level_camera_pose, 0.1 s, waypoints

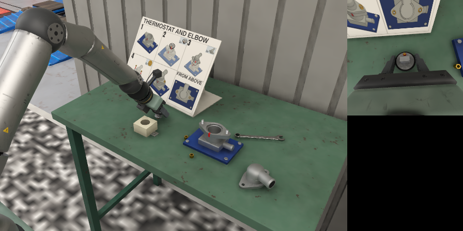R -52 668 994, 38 81 45, 76 1 -66, 53. Base. Camera 704, 0 57 82, 100 0 0
R487667498538581545576501434053 B500500500

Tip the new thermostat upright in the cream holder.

R487667499546571553576501435047
